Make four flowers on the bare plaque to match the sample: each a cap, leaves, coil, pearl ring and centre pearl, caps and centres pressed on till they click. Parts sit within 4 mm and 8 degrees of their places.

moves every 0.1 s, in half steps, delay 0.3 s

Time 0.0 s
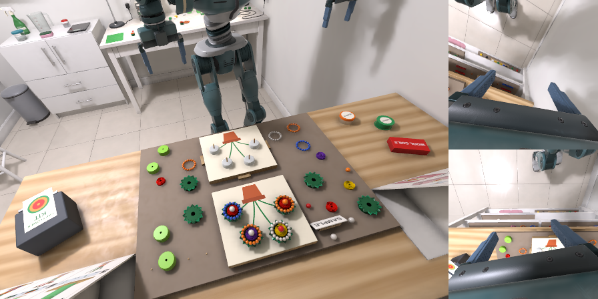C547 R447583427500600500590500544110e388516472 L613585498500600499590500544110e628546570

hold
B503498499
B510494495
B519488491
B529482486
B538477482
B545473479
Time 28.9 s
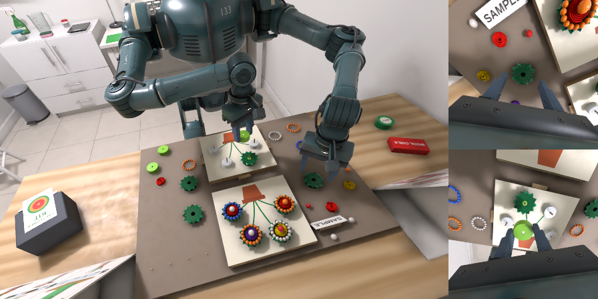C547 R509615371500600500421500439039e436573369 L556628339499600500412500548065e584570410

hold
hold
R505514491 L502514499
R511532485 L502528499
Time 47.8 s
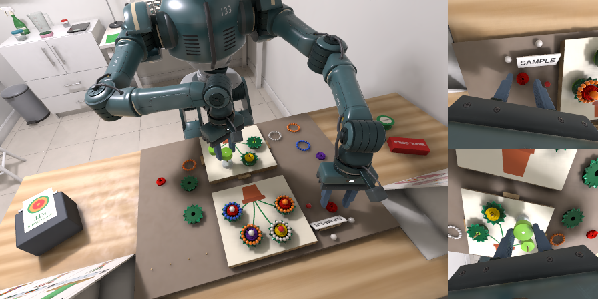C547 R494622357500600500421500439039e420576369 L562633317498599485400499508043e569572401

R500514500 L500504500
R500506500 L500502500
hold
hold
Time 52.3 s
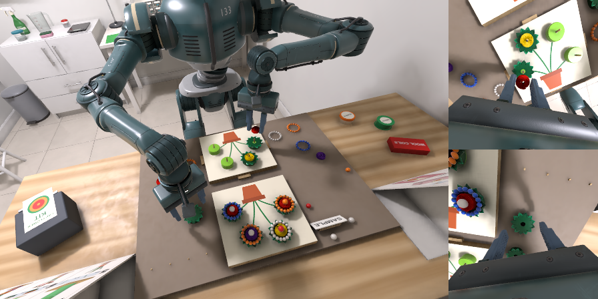C547 R469627316501600500420500440066e415574369 L517618378493599486409499542030e591567415

R502534499500504500500 L495530487
R500530500 L498532494
R501522502 L500530500
R500518500 L500528500
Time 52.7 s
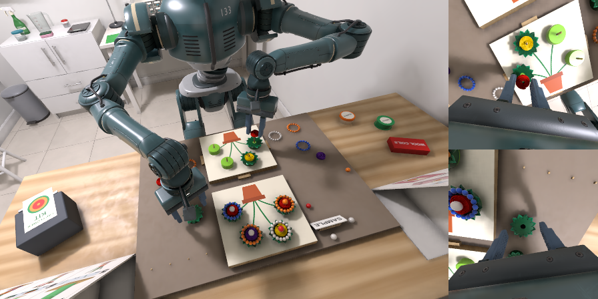C547 R469631316501600500419500441066e415575369 L516621375493599486409499542030e589568414

R500510500 L500520500
R500506500 L500510500
L500504500
hold
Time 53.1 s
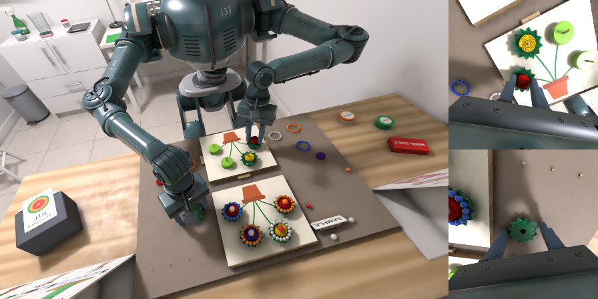C547 R469636316501600499419500442066e416578369 L516627375493599486409499542030e589572414

hold
R500500500500500500493 L500500500500500500510
hold
hold
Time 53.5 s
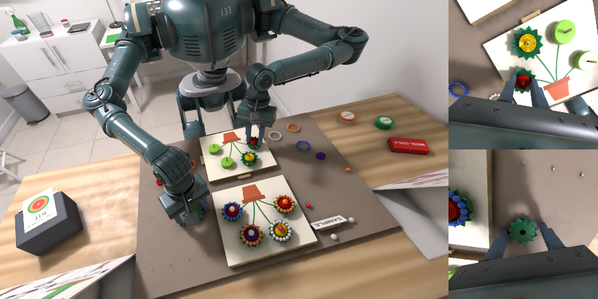C547 R469636316501600499419500442066e416578370 L516628375493599486409499542030e589572414

hold
L500496500
L501476502
L507456506500500500521
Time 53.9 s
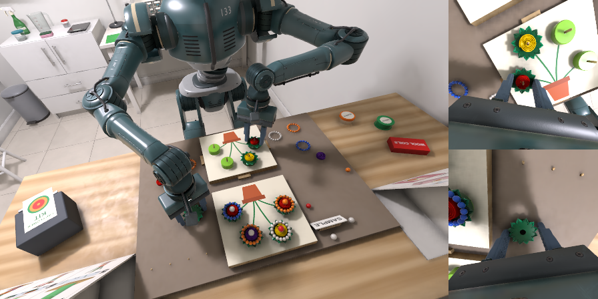C547 R469636316501600499419500442059e416578370 L516628375493599486409499542040e589572414

R500498500500500500497 L532456519504500498500
R501496502 L560470535507502495500
R505476507 L576488546507502497500
R509454516 L579504549507500497500
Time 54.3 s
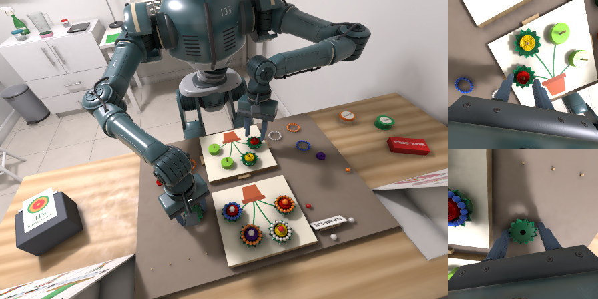C547 R469636316501600499419500442059e416578370 L517622376493599486409499542045e590570414

R520442537500498500500 L579516549509500496500
R531442559500496500500 L579522549509502496500e544494575
R539448573500496500500 L578526547509502496500
R542458580 L575528545507500495500
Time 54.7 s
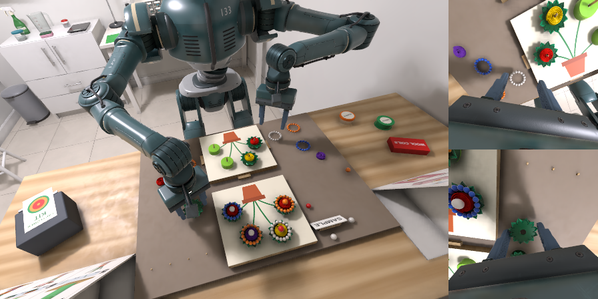C547 R470631318501600499419500442056e415576369 L531620384495599490409500542061e600568426

R543466582503496501500 L562528539507500495500
R544472584 L547524528506502498500
R546480585500496500500 L526514515
R546490585 L509504505
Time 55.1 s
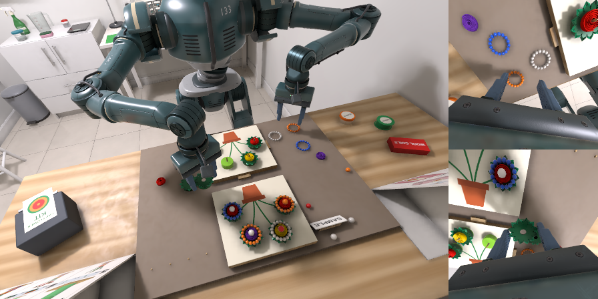C547 R479619335501600499420500439056e412573369 L550626396499600497410500543061e609567443

R539502573502498499500
R528510556502498499500
R514508529
R506504508
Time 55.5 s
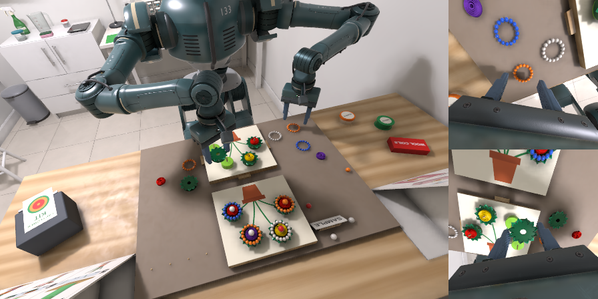C547 R489616353500600499422500437056e416572369 L555629398499600499410500544061e611568450

hold
hold
R505514491 L500514500500508500500
R512528486 L500528500500516500500
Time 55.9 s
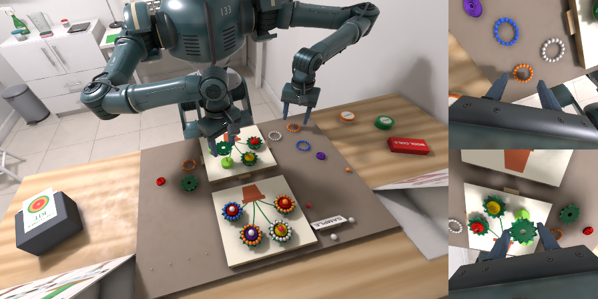C547 R492617359501600499422500437056e418573369 L555629398499600499410500544061e611568450

R509538490 L499532498500512500500
R503542497 L500530500
R499542498 L500524500
R500538500 L500518500
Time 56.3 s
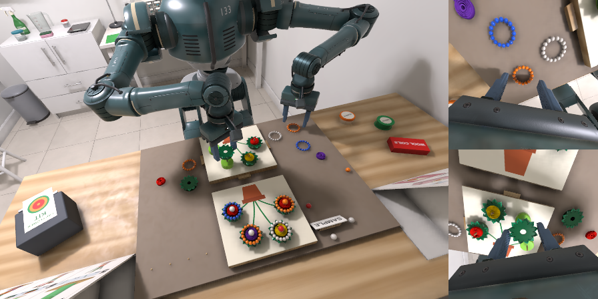C547 R494621357501600500423500437056e419575369 L555632398499600499413500550061e611569450

R500526500 L502510499
R500514500 L500506500
hold
hold
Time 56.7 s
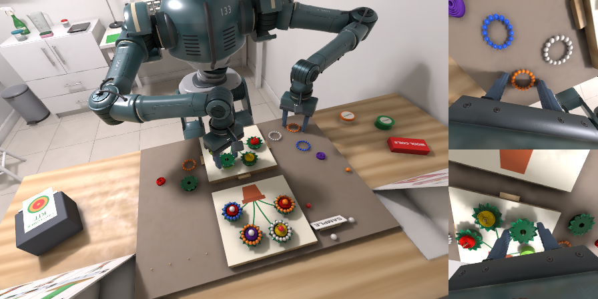C547 R494630357501600500422500437056e420579369 L555637398499600499414500550061e611571449

R500500500500500500509 L500500500500500500482
hold
hold
hold
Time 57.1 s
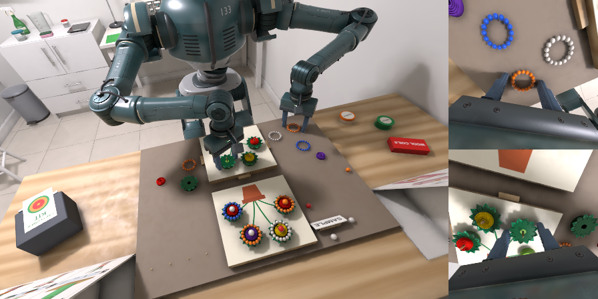C547 R494631357501600500422500437057e420580370 L555638398499600499414500550061e611571449

R500496500 L500496500
R500474500 L495478498500500500493
R497452497 L489456494500498500504
R475444487500502500500 L469444483500496500500
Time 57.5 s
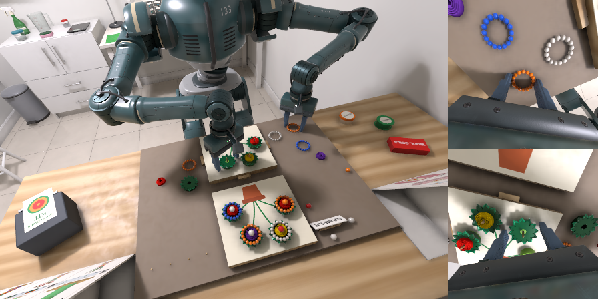C547 R494631357501600500422500437065e420580370 L555638398499600499414500550048e611571449

R451450475501504502500 L448442470500494500500
R429476465501506502500 L434448462500492500500e470484424
R418506459500506500500 L430456462500492500500e462482419
R416526459502506499500 L427464461500494500500
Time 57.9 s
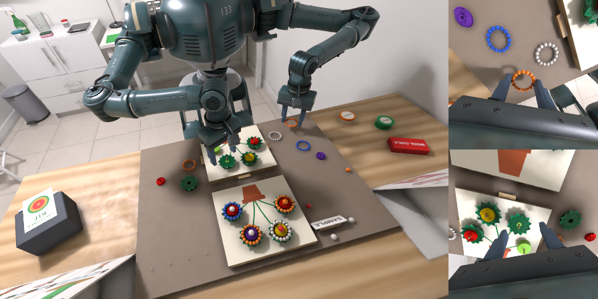C547 R490621355501600499422500438065e418576369 L550628396499600499413500549048e610569446

R418532460500506500500 L424472458500494500500
R433532465500506500500 L421482455500494500500
R451530475501506502500 L423490456500494500500
R475518487 L435500464500494500500
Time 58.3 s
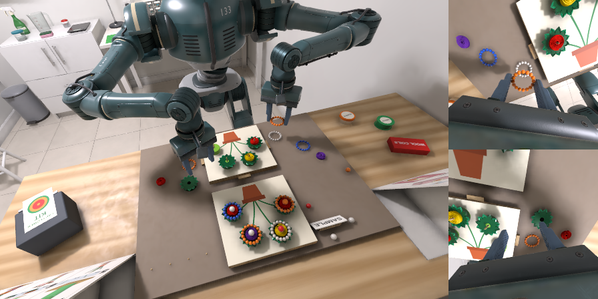C547 R475622347500600500419500441065e404575371 L537620389500600499410500544048e602566428

R492506497 L452508473498496501500
L475510487498498501500
R500500500 L492504497
L500500500
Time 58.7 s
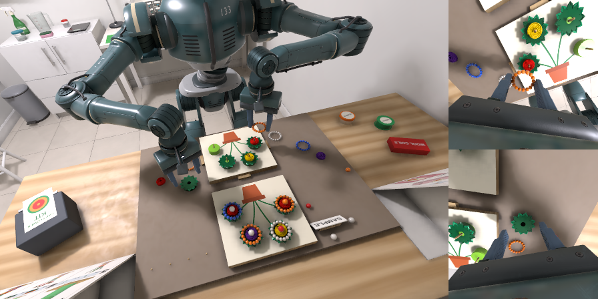C547 R464627342500600500417500444065e396576374 L519617379500600500408500540048e589566413

hold
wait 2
R501514502 L496510491
R501528502499500498500 L493522483
R500534500 L495530487
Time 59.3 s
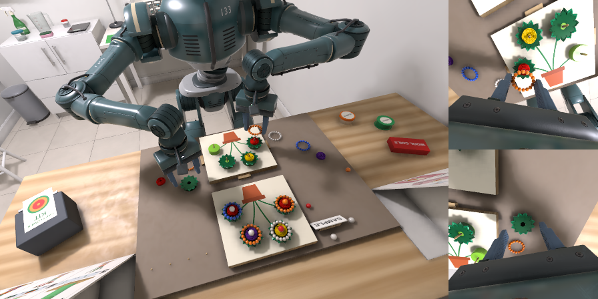C547 R464627342500600500417500444065e396576374 L517618378499600499408500539048e586566411

R500530500 L498532496
R500524500 L500530500
R500516500 L502528499
R500510500 L500520500
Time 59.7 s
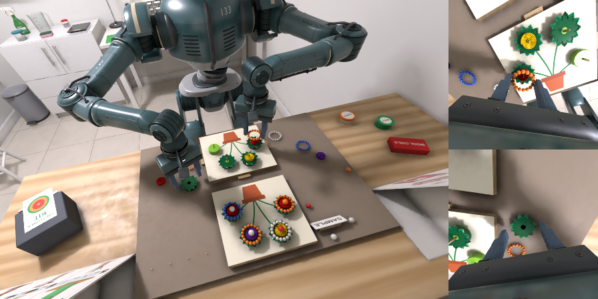C547 R464632342501600500417501444065e396579375 L516622376500600499408500539048e584568410

R500506500 L500510500
hold
hold
R500500500500500500494 L500500500500500500510
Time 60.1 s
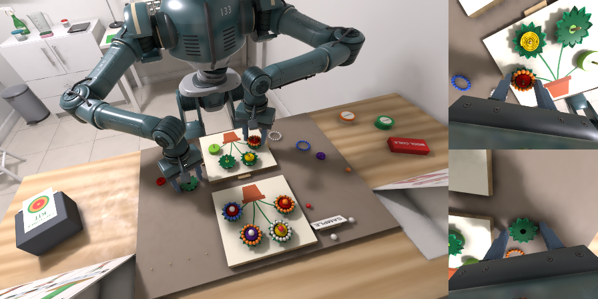C547 R464636342501600500417500444065e396580375 L516628376499600499408500539048e584571410

hold
hold
hold
hold
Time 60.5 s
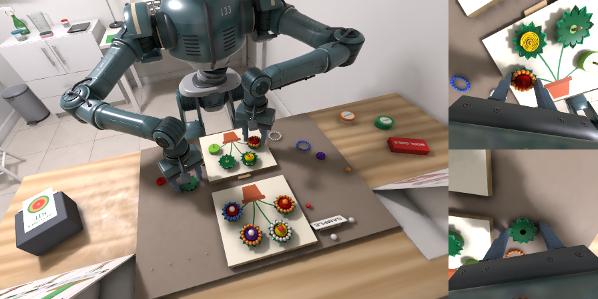C547 R464637342501600500417500444065e396580375 L516628376499600499408500539049e584572410

hold
L500496500
L501478502
L506458500500500500485
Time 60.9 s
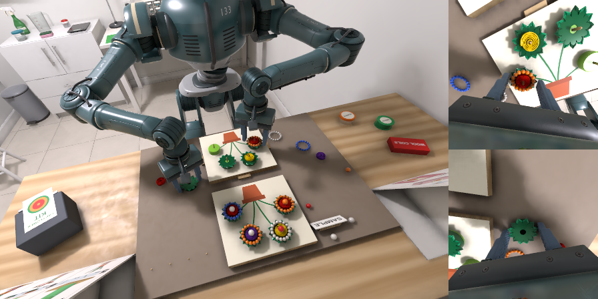C547 R464637342501600500417500444059e396580375 L516628376499600499408500539058e584572410

R500500500500500500497 L536454492
R501496502 L565466484500502500500
R504476505500498500500 L583484480
R507452512 L589498480502502499500
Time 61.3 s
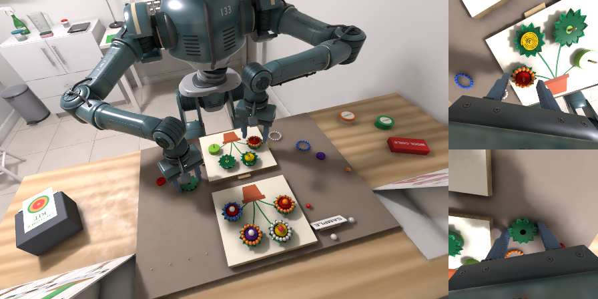C547 R464637342501600500417500444059e396580375 L517624376499600499408500539058e585569410

R518436534500496500500 L589508480502502499500e539494542
R530434557 L588514478500502500500e534496540
R538442571501496502500 L588518478500502500500
R541454578501494502500 L587520481500502500500
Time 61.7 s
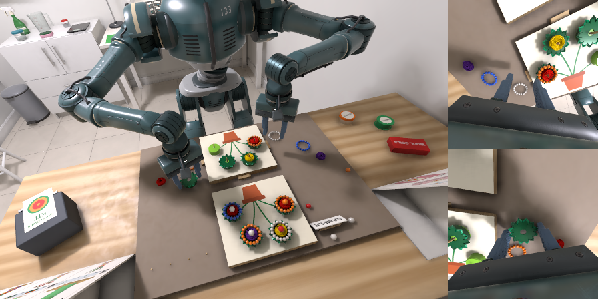C547 R465631343501600500418501443056e396578375 L533619372499600499408500540043e594567418

R546466583500494500500 L587524479500502500500
R546478583500494500500 L583524480499502498500
R538494571 L571524483499502498500
R529506555502496499500 L554520488
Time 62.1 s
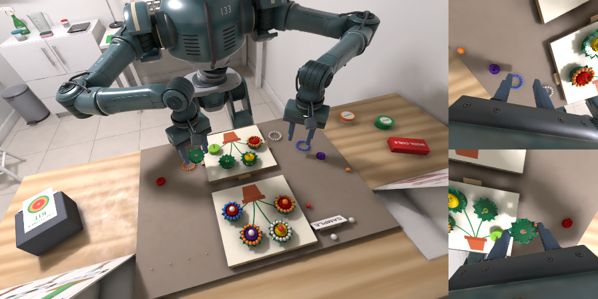C547 R472619358500600500420500440056e399574373 L552623367499600500409499542043e600567426

R515508531 L527512493
R505504511
L500500500
hold
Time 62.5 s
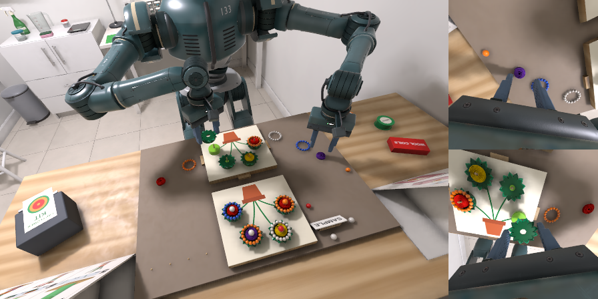C547 R480616372500600499422499438056e407575371 L567627363500600499410500543043e603568431

R501502497 L500502500
R505514491 L500514500
R512528486 L500526500
R509538490 L500532500
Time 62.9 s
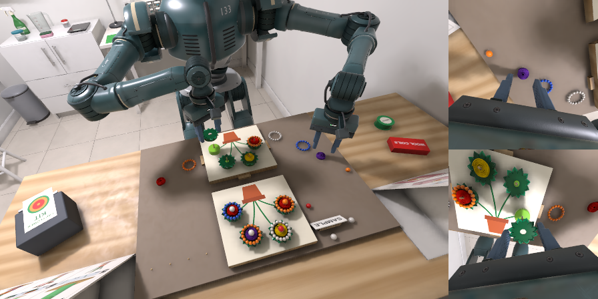C547 R481617375500600500422500437056e407575371 L569628363500600499410500543043e603569431

R502542495 L500530500
R499542498 L500522500
R500538500 L500516500
R500526500 L500510500
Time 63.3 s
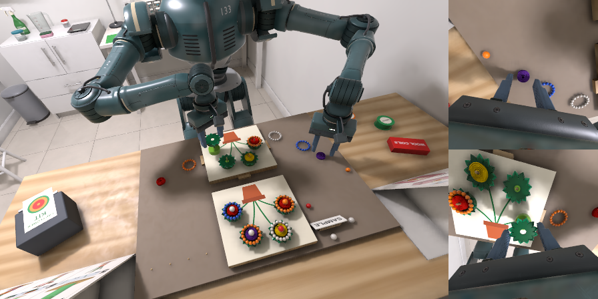C547 R483622372500600500422500437056e408578371 L569633363500600499410500543043e603570431

R500514500 L500506500
hold
hold
R500500500500500500509 L500500500500500500482
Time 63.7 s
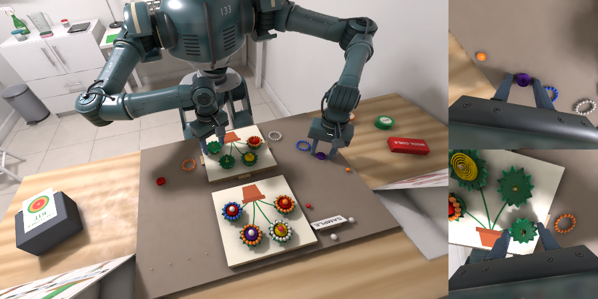C547 R483630372500600500422500437056e408581372 L569637363500600499410500543043e603572431

hold
hold
hold
R500496500 L497496499
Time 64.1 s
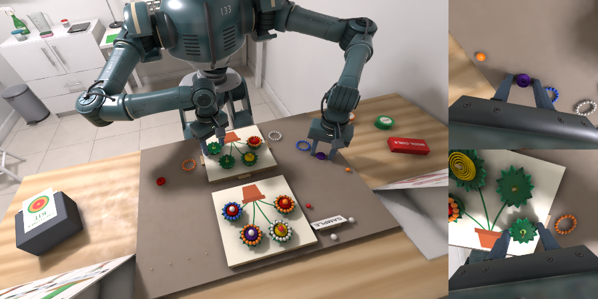C547 R483631372500600500422500437060e408582372 L569637363500600499410500543041e602572431

R500472500 L489476500
R495448498 L476456499500500500492
R471444482500502500500 L448448496
R441454464500502500478 L420452496
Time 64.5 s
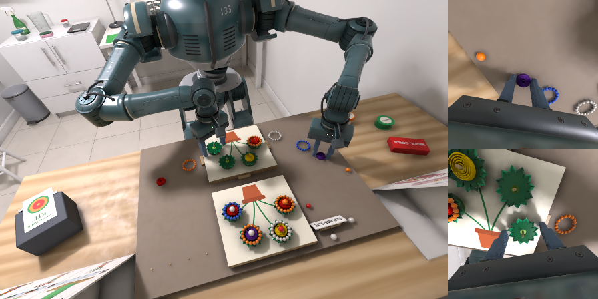C547 R483631372500600500422500437065e408582372 L569637363500600499410500543030e602572430

R421476451 L404458494e471480456
R412500446500502500500 L402464493
R410514445e425490533 L400470494
R411522444e432490535 L400474494
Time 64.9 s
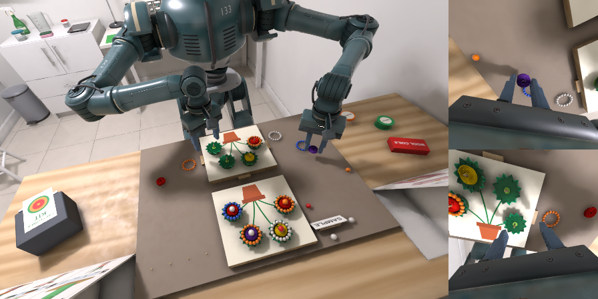C547 R476620368500600500422500438062e402576372 L558627362500600499410500543030e600569426

R411526444501502502500 L398478495
R413530448 L398482495501498502500
R427530455 L397486493
R445524467 L397490493
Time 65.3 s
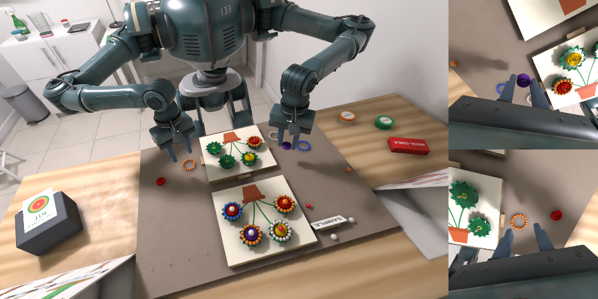C547 R457622356501600500421501439043e386574379 L536620361500600499410500543030e591566415

R471514482 L396494496
L400500494
L415506494
L436510497
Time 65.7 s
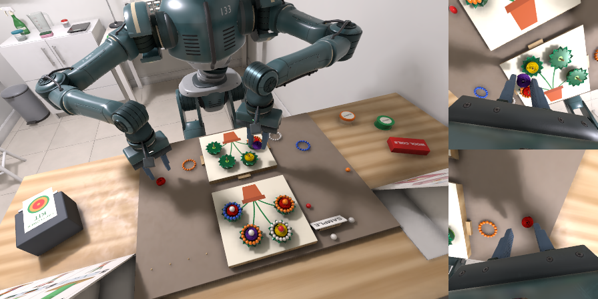C547 R441628347500600500421500439043e377574385 L514617360499600500409499542030e576565404

L464508498
hold
R500500500500502500500 L500500500
hold
